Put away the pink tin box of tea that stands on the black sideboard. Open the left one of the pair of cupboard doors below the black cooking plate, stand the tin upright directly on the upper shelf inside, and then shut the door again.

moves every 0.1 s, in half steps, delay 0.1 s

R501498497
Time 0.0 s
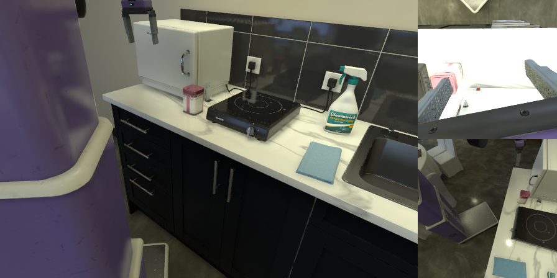C530 R437546518509600503410507544110e349488538

R513504487501510502500
R530514471499526504497
R548524455499542504500
R561534442501552504495
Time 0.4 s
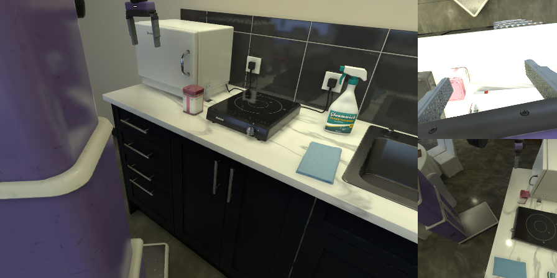C530 R441548514507600502417505555110e355488541

R565542434501554502500
R566544432500550500500
R561546429499546498500
R558550428500544494496
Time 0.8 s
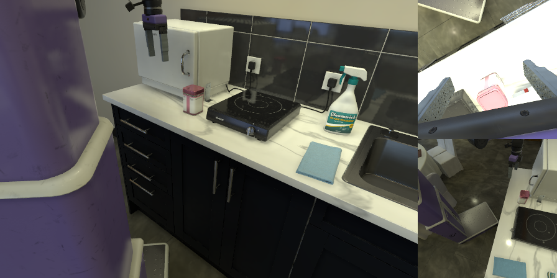C530 R456558500505600500444503583105e380492549

R556552429499540492500e601550505
R554552429497536492500
R553554430497532491500
R550556429496530489496
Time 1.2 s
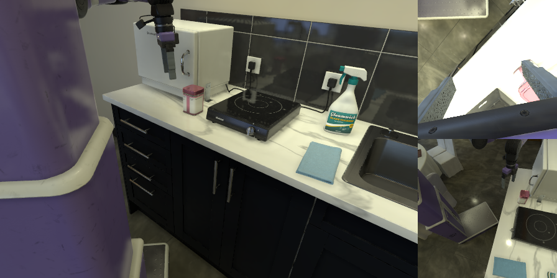C530 R468570484509600497472506596101e403501550

R549558427496526487500
R547558427494524487500
R546560428491520486500
R543560427491518486497
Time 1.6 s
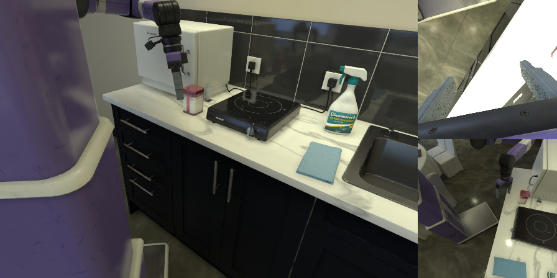C530 R479583469517598490492511599097e420513547

R543560427491516486500
R541562427489512485500
R539564428487510485500
R539564428485508486496
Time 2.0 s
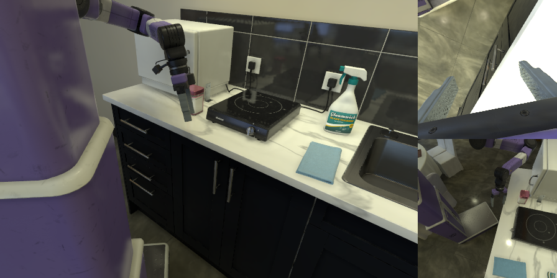C530 R489598453525595481505519598094e430528541

R539564428483504487500
R537564429483502487500
R535566429481500487500e498576461
R534566430480496490496e491576459
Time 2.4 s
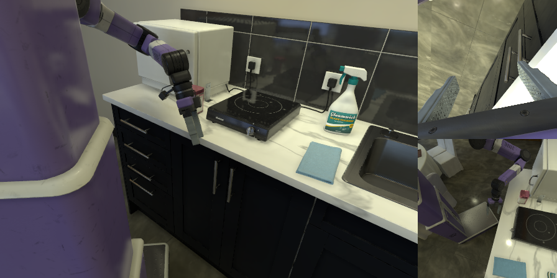C530 R497613437532589469511529595090e433545533

R532566430478494490500e483580455
R532568430478492490500e475582449
R532570432476488491500e469582445
R532570432472484492496e463580441
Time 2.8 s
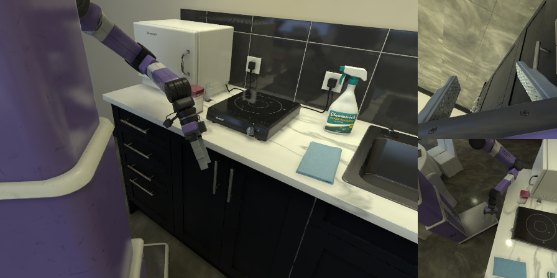C530 R505628421539581456510543590086e431562522

R531570435471482495500e459580434
R529570436471478495497e454578425
R528570438468472498500
R526572439465468501500
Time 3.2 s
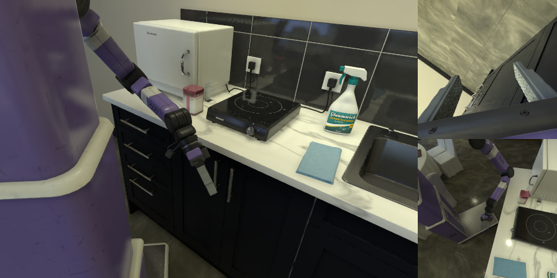C530 R511644406548569446500562579079e424579507

R527574442461464502500e427576383
R527574447459458503495e420572360
R523570456458452506500e424556353
R522562463459450509500e446536364
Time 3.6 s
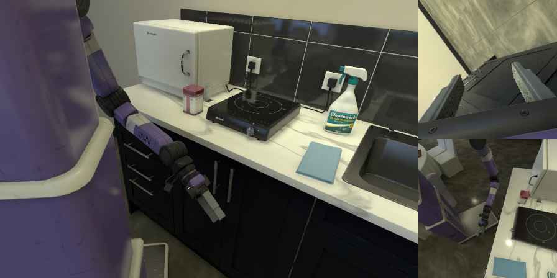C530 R516661393562554443480581554074e410595483

R518548477463454510500e471518394
R513536489471462508500e483508423
R510528499477468506500e488504439
R507524496478472505496e492502446
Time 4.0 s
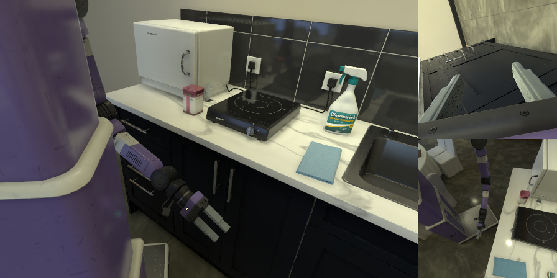C530 R519671388576544451463590523074e403600460

R508518499483476506500e499500458
R507512502487480504500
R506512504489482504500
R500512500489482504500
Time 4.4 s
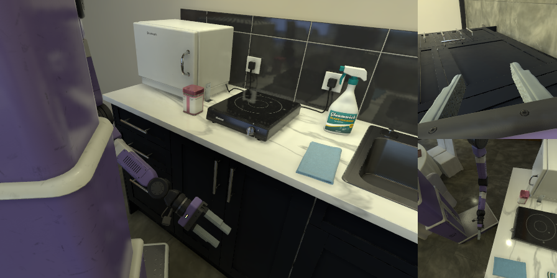C530 R520675387582540459458590505070e402600451

R501510502487482504500
R501512504483478506497
R501516508475466508500
R498516513467454509497e501494447
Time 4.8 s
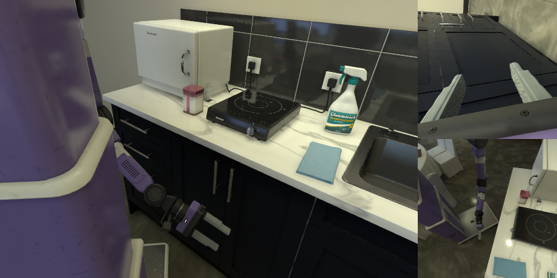C530 R520677388586539468455588486067e404599447

R494516519465448508500e498490437
R488516521463446508500e497490440
R490508528463446508500e498490450
R490502535465446508497e500488456
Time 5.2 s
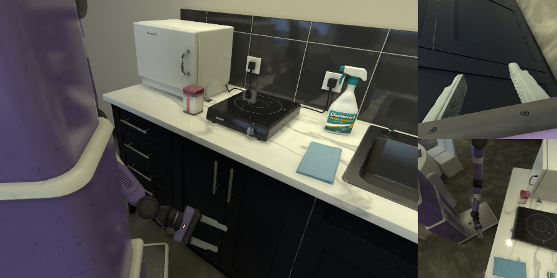C530 R519681392592538492463577447066e404598436

R489498535466446507500
R487494538466446505500
R484492541467446503500
R485490545467446503500
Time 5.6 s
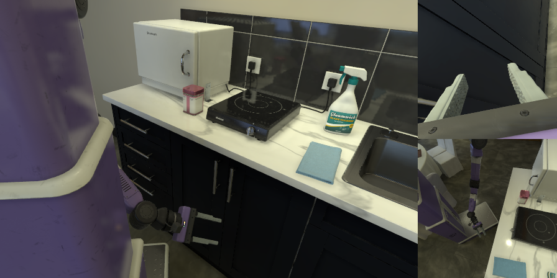C530 R516680401588543518489557419063e404596428

R484486546466444501500
R482484548468444500496
R482480548470444499500
R480478549470444497496
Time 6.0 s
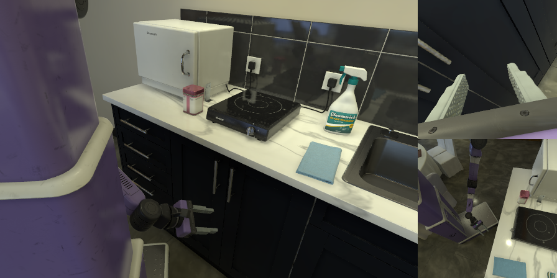C530 R512678411576551541525535410059e402594422

R479478551469444496500
R479476551471444495500
R480474553473444494500
R478474549473446494500
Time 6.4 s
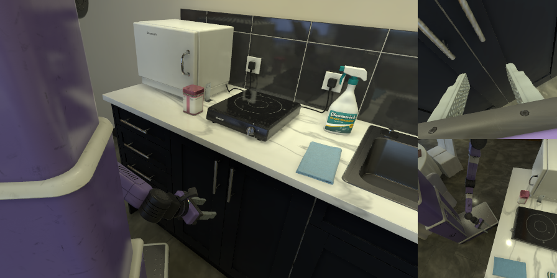C530 R507673422557560556562514423058e401592416

R481478544477452495500
R485482532484464495500
R493488517492480496500
hold
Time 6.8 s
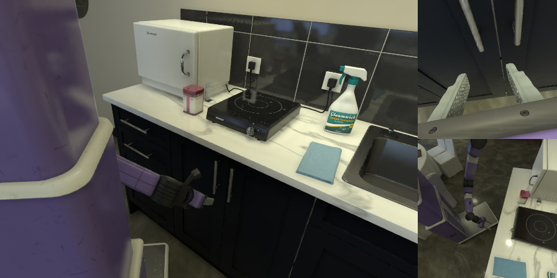C530 R503669430541567562584500445058e401589411

R500498500
hold
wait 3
R500496500
hold
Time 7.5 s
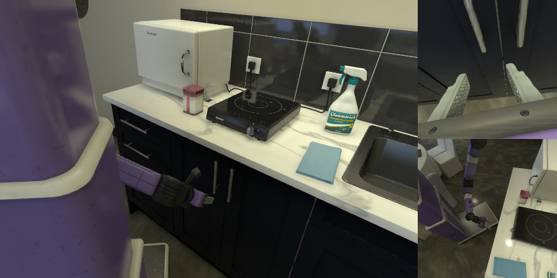C530 R503669430540567562584500446058e401589411

hold
R504496511499508503500
R511490526499518503500
R520486540498526501500
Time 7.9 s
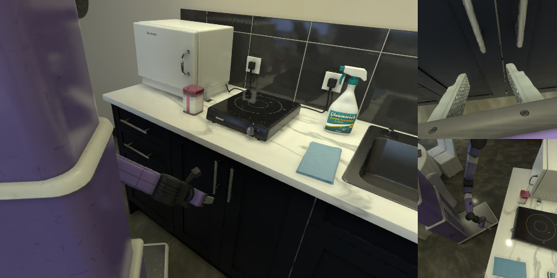C530 R503669431541568561583500444058e400590412

R528482547496528501500
R535480547497526503500
R535482543499520503500
R529488537500512500500e506512536
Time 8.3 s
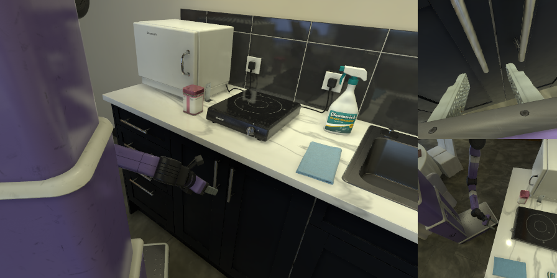C530 R509665441551570551570500429058e394595423

R524490528500508500500
R519494519
R515496512
R506498506
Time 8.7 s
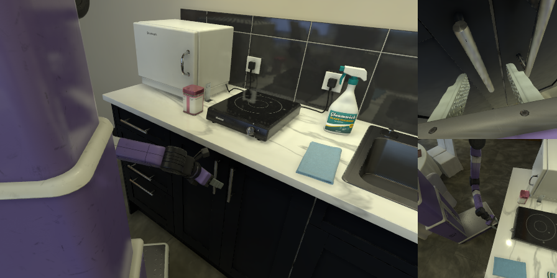C530 R515663447554570547565500424058e396596429

hold
hold
R500498500500500500460
R500498500500500500460
